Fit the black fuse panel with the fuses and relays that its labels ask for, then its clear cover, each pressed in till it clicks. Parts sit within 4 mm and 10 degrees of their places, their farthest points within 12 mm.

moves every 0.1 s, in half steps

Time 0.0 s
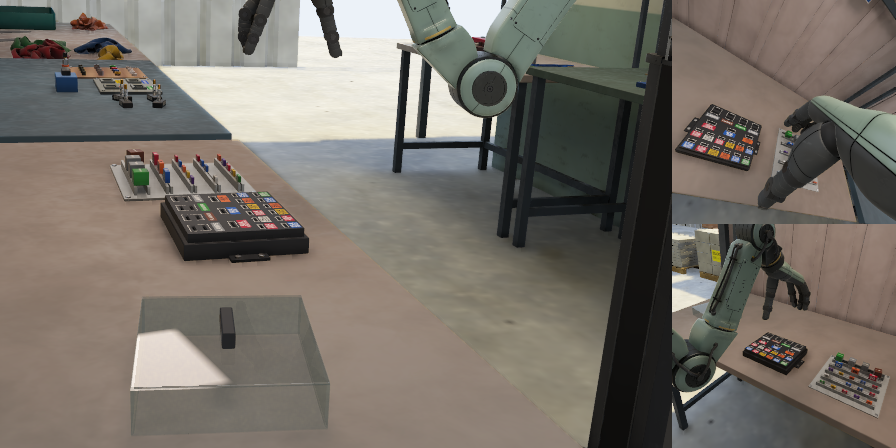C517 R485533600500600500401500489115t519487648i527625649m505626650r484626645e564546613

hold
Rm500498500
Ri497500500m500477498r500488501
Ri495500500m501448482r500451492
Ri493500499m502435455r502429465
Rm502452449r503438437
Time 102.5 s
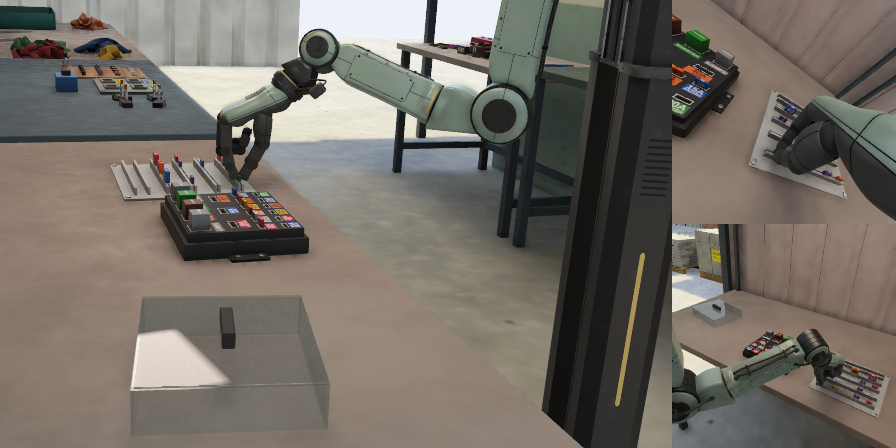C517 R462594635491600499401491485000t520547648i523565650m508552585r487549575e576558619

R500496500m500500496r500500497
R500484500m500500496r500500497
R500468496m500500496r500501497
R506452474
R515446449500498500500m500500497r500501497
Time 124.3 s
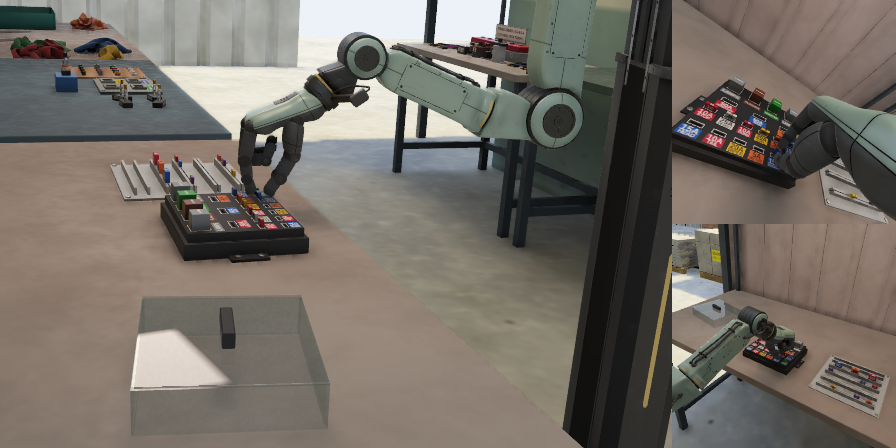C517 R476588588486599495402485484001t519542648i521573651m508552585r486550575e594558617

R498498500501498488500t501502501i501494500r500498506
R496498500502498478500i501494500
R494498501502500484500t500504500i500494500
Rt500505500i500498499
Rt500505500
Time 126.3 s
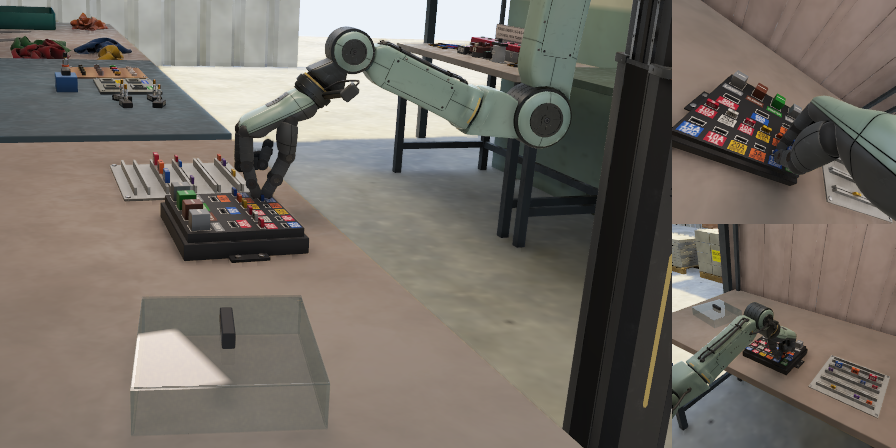C517 R476589589495600495402494483000t519548648i522565650m508552585r486549576e588558616

Rt501507498i501491497m500500499r500500499
Rt501508498i502490497
Rt501509497i502489496
Rt501507498i501491497m500500499r500500499
R502516500t500502499i500497499m499500500r500501500
R500510500t500499500i500501500m500500501r500500501
R500506500m500500501r500500501
R500502500t500499500i500501500
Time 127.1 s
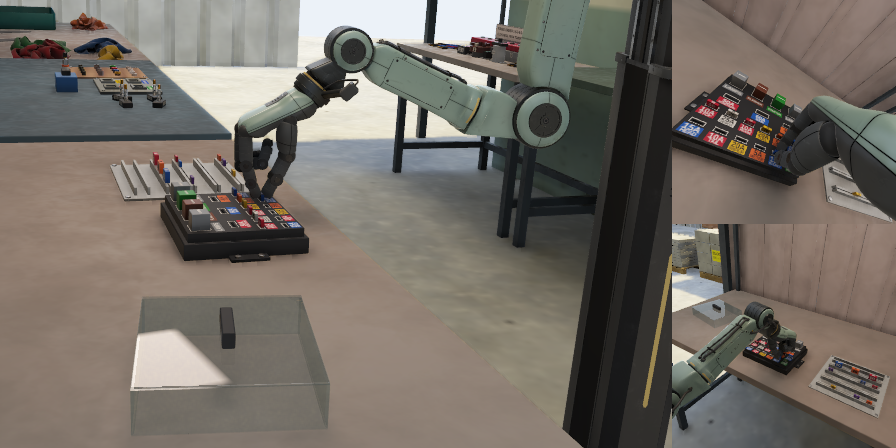C517 R476589589496600496402495483000t519547648i522566650m508552585r486549575e588558616

R500498500t500499500i500501500
R500494502t500497500i499503500
R497484506t501492500i499508499m500500501r500500501
R495474514t501490501i499510500m500500503r500499503
R486474541502500500500i499508500
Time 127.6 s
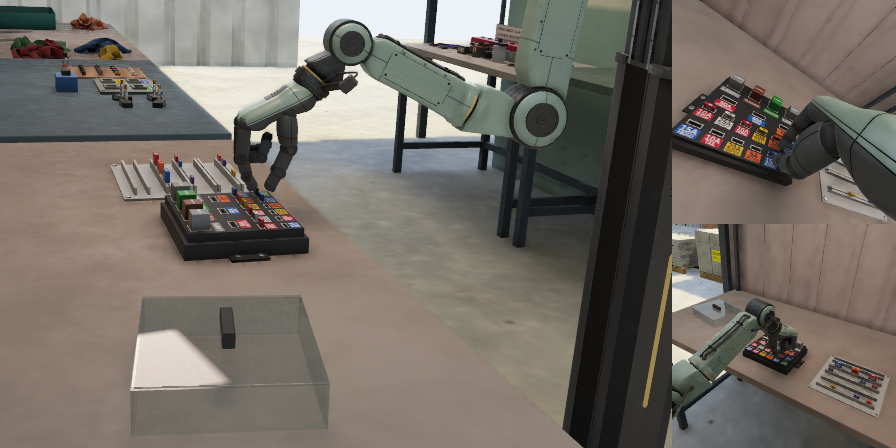C517 R475586590496600496402495483004t519540648i521573650m508553586r486549576e587558616

R477482572m500500503r500499503
R471490592i500501500m500500502
R468498599500500502500
R468500601502502502500m500500501
R470500602502502502500
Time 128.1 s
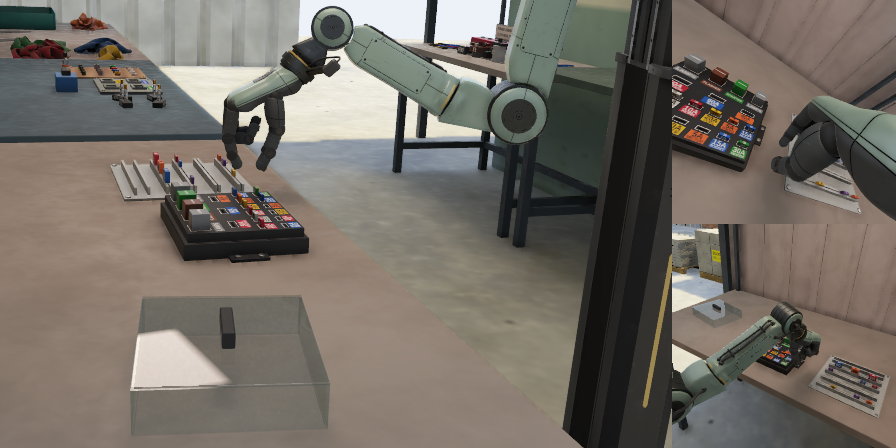C517 R468583614495600496402495483010t520536649i521577650m508552589r486548579e580557618

R468500599
R468500599502502502500
R468500599504502502500
R470500600
R470500600502500502500
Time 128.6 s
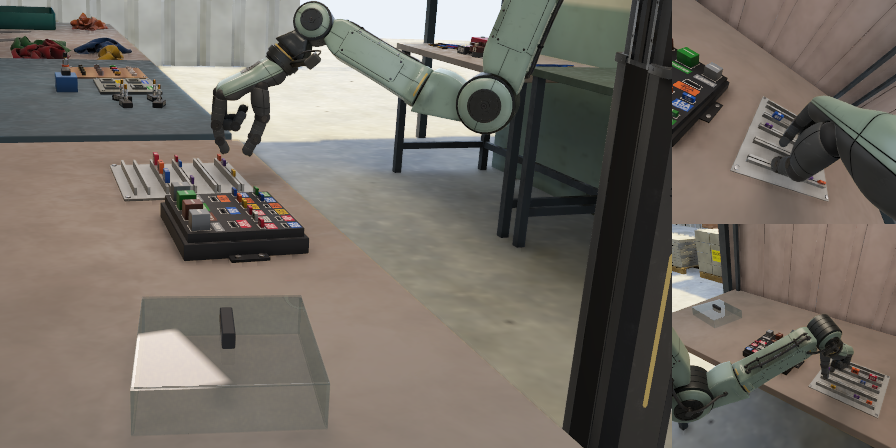C517 R459583642494600497402493484010t520536649i521577650m508552589r486548579e569554626

R468500601
R468500601502502502500
R468500599504502502500
R474508588
R477514574502502502500
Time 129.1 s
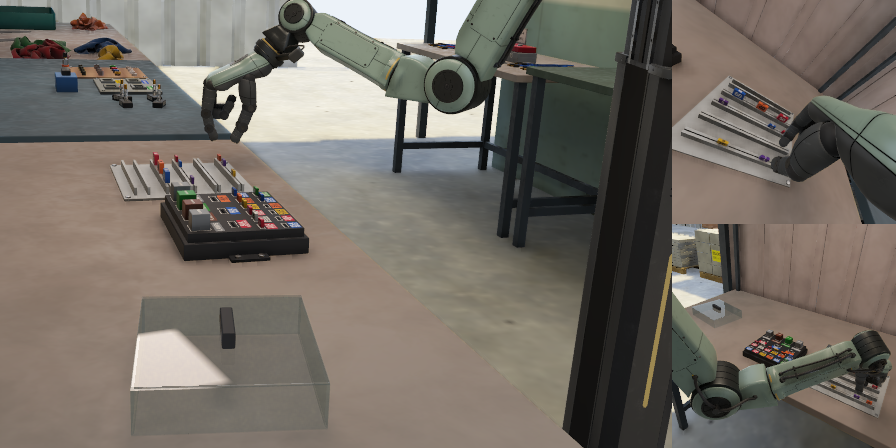C517 R451584669492600498402492484010t520536649i521577650m508552589r486548579e557549638

R486520547
R494520522
R500514504
R500504500
hold
